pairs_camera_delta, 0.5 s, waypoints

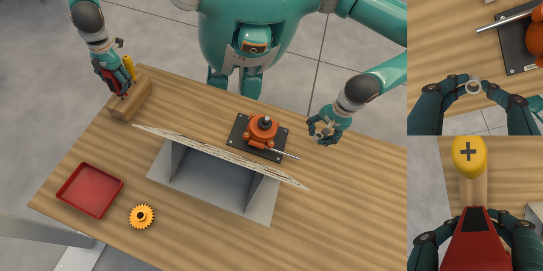R -290 -169 758, -3 51 86, 92 34 -17, 41, tips 0 -30 146, 12 29 147, -12 29 147. L 383 1 765, -3 49 87, -74 -60 32, 19, tips 0 17 145, 12 -19 146, -12 -19 146. Base. Camera 727, 3 -50 -87

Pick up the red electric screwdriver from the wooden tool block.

R: position x=+0 y=+0 z=+0 grip=-20 thumb thumb_x=+0 thumb_y=+29 thumb_z=-12 index index_x=+0 index_y=-23 index_z=-7 middle middle_x=+0 middle_y=-23 middle_z=-7 | L: position x=+26 y=+31 z=+43 rotation rx=-0.1 ry=+0.1 rz=+0.0 grip=-15 thumb thumb_x=+0 thumb_y=-10 thumb_z=-4 index index_x=+0 index_y=+8 index_z=-3 middle middle_x=+0 middle_y=+7 middle_z=-3 | base forward=+0 left=+0 turn_left=+0.0
